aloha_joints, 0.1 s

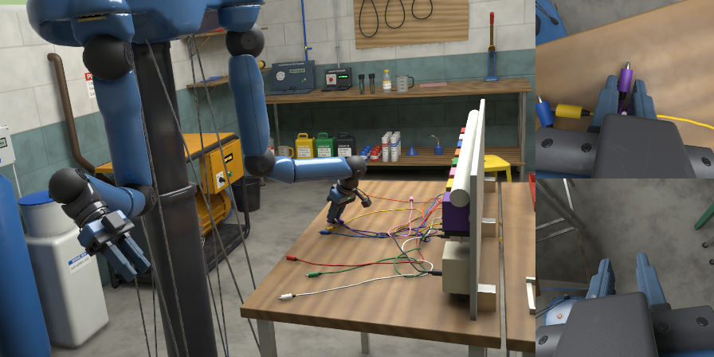R joints 52 -9 129 40 -99 -56, 392 -388 252, 65 20 -73, 30 -95 0, 28. L joints 62 -5 90 -27 -98 115, 117 500 31, -50 2 -86, 4 100 0, 18. Torso joints 841. Base. Camera 1319 -819 681, -73 63 -27, 67 74 -10
[1.082, -0.089, 1.564, -0.476, -1.704, 2.012, 0.20, 0.915, -0.159, 2.245, 0.703, -1.726, -0.973, 0.30, 0.841, 0.000, 0.000, 0.000]

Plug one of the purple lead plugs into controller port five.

[1.086, -0.086, 1.553, -0.475, -1.697, 2.011, 0.20, 0.912, -0.160, 2.249, 0.702, -1.726, -0.971, 0.30, 0.841, 0.000, 0.000, 0.000]
